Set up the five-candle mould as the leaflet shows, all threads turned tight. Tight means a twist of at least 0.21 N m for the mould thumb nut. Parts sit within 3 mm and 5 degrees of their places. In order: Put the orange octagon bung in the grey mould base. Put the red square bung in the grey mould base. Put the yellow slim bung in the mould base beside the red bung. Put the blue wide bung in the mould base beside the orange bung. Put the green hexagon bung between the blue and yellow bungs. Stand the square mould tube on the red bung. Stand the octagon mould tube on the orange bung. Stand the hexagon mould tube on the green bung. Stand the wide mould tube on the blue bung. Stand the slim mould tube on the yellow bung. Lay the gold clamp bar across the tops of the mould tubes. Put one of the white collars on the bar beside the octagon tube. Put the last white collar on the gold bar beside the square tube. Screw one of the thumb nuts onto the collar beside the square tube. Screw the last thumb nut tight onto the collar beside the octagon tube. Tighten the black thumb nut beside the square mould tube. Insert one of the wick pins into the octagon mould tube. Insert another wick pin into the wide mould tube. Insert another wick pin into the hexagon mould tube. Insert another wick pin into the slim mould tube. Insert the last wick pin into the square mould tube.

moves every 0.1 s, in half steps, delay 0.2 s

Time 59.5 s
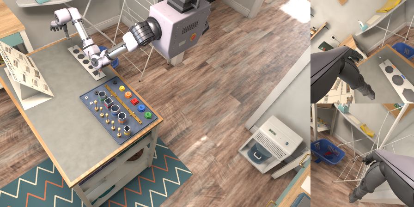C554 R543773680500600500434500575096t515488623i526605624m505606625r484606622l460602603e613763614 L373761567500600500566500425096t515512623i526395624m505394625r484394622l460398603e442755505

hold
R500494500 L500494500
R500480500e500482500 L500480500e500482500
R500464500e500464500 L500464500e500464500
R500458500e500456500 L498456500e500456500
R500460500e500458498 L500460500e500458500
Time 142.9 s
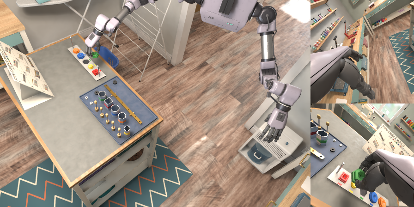C554 R423780546500600500427500432034t515522624i523571625m505571625r488543556l472540551e500715618 L666750395500600500541500591096t515512623i526395624m505394625r484394622l460398603e694744483

hold
hold
R502500500502502500500 B500498500
B498490500
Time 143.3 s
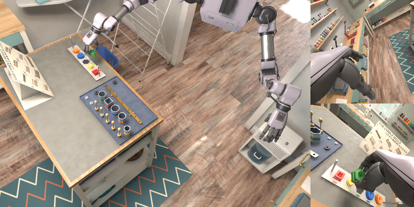C554 R420780549500600499425499434034t515522624i523571625m505571625r488543556l472540551e500715618 L666750395500600500541500591096t515512623i526395624m505394625r484394622l460398603e694744483

R500500500500500500500 B495476500
B493463501
B492455501
R498498500 B491456501
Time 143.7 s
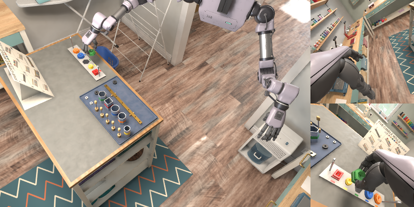C554 R417780552500600500424500435034t515522624i523571625m505571625r488543556l472540551e496715620 L662749398500600500541500591096t515512623i526395624m505394625r484394622l460398603e690744486

B493467500
B497484500
hold
hold
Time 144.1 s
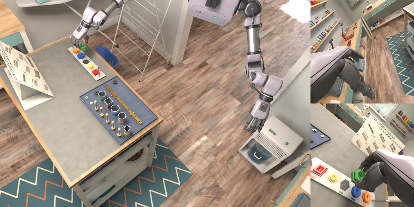C554 R401780562500600500425500434034t515522624i523571625m505571625r488543556l472540551e481715631 L647750409500600500540500591096t515512623i526395624m505394625r484394622l460398603e675744497

hold
hold
hold
R504530500
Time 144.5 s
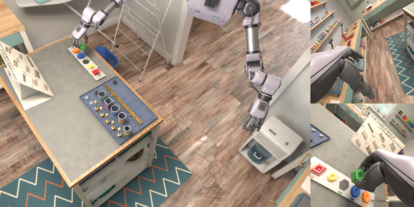C554 R401780562500600500425500434034t515522624i523571625m505571625r488543556l472540551e480715631 L647750409500600500540500591096t515512623i526395624m505394625r484394622l460398603e674744497

R506562502500498502500
R506586500
R500592500
R500586498
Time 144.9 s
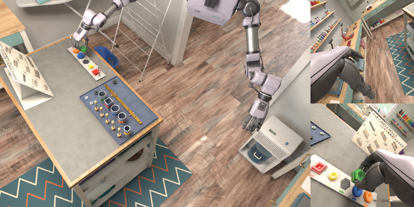C554 R401786562500600500425500434034t515522624i523571625m505571625r488543556l472540551e482721629 L647750409500600500540500591096t515512623i526395624m505394625r484394622l460398603e674744497

R502578500
R500556500
R500536500
R500520500t502525493
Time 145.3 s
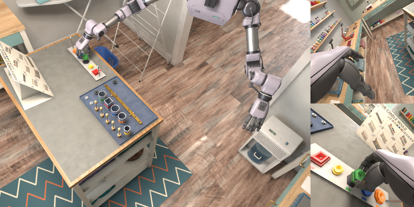C554 R402805562499600500425499433034t515522624i523571625m505571625r488543556l472540551e488736618 L647750409500600500540500591096t515512623i526395624m505394625r484394622l460398603e674744497

R500510500
hold
hold
hold
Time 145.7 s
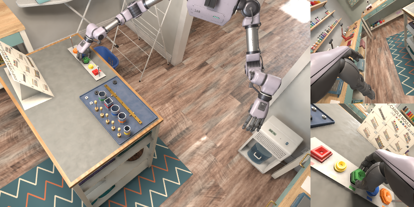C554 R402811562499600500425499434034t515522624i523571625m505571625r488543556l472540551e489738614 L647750409500600500540500591096t515512623i526395624m505394625r484394622l460398603e674744497

R498504502
R498506502
R500508500
R500510498
R500512498
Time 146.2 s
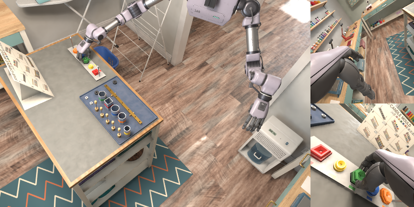C554 R401812563499600500425499434034t515522624i523571625m505571625r488543556l472540551e489739613 L647750409500600500540500591096t515512623i526395624m505394625r484394622l460398603e674744497

R500512500
R500512502
R502514502
hold
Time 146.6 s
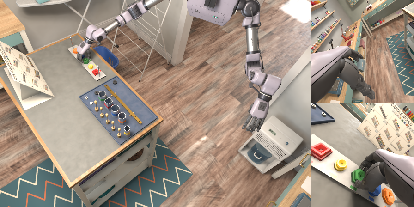C554 R401814562499600500425499434034t515522624i523571625m505571625r488543556l472540551e489739611 L647750409500600500540500591096t515512623i526395624m505394625r484394622l460398603e674744497

R502510502
hold
R502510502500500500500
hold
Rt501520495i500492498m500491497
R502504502t500507499i500497499m500497499
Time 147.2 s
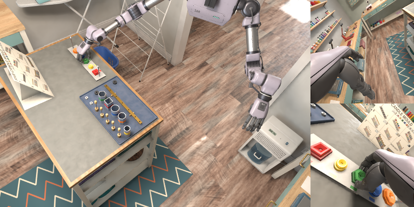C554 R401814562498600499425498433034t515521624i523570625m505570625r488543556l472540551e489739610 L647750409500600500540500591096t515512623i526395624m505394625r484394622l460398603e674744497

R502500502t500499500i500501500m500501500
R502500502
Rt500499500i500501500m500501500
Rt500499500m500501500
Rt500497500i500502500m500503500
Rt500495500i501506500m500506500r500499503l500499502
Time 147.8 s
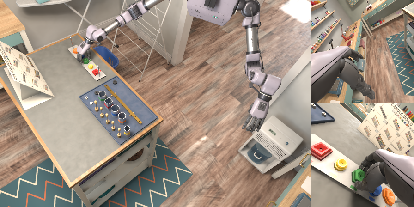C554 R401814562499600500425499434038t515519624i523572625m505572625r488543556l472540551e489739611 L647750409500600500540500591096t515512623i526395624m505394625r484394622l460398603e674744497

Rt500496500i501507500r500499505l500499504
Rt500498500i500504500m500503500r500499505l500499504
R500490500r500499505l500499505
R500466500i500499500r500499504l500499504
